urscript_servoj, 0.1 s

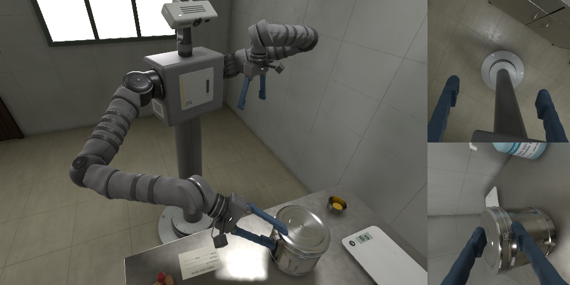R joints 61 52 -62 95 -116 36 -115, 718 -191 164, 71 56 -43, -15 -47 -87, 42. L joints 118 40 -82 128 -97 119 -125, 318 122 307, 0 0 -100, 5 -100 0, 124. Camera 855 -529 715, -61 51 -60, 63 78 2
servoj([1.0621, 0.9085, -1.0870, 1.6664, -2.0220, 0.6229, -2.0138]) # right
rq_move(168) # right
servoj([2.0623, 0.6963, -1.4248, 2.2400, -1.6849, 2.0702, -2.1832]) # left
rq_move(0) # left

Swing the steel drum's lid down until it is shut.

servoj([1.0529, 0.9077, -1.0841, 1.6622, -2.0102, 0.6113, -2.0188]) # right
rq_move(169) # right
